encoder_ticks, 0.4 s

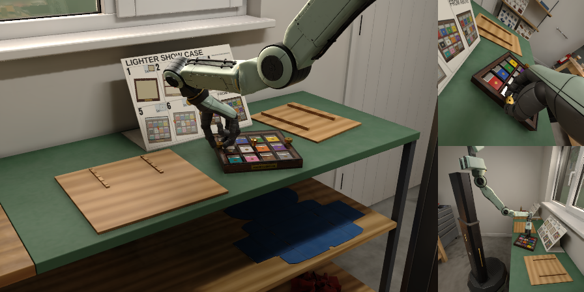R joints 35 31 53 -31 -103 120, 444 -398 50, 1 0 -100, -92 -38 -1, 15, tips 18 40 148, 31 73 150, 8 74 149, -13 49 75. Torso joints 773. Base. Camera 339 965 629, 7 -91 -40, -100 -8 1
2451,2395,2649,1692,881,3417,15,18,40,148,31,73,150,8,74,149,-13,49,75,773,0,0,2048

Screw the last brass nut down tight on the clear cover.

2479,2506,2451,1787,859,3647,0,23,64,140,29,61,145,8,64,145,-13,50,70,773,0,0,2048
